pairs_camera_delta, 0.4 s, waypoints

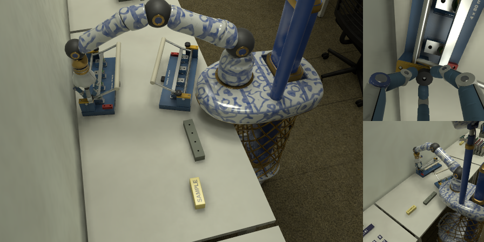R -384 -104 1418, -1 61 79, 98 16 -11, 25, tips 0 -19 147, 18 10 147, -18 10 147. Base. Camera 1158, 0 -62 -78

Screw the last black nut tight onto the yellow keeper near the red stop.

position x=+0 y=+0 z=+0 rotation rx=-0.2 ry=+7.5 rz=+9.7 grip=-18 thumb thumb_x=+0 thumb_y=+10 thumb_z=-5 index index_x=-15 index_y=-8 index_z=-8 middle middle_x=+14 middle_y=-8 middle_z=-8 | base forward=+0 left=+0 turn_left=+0.0
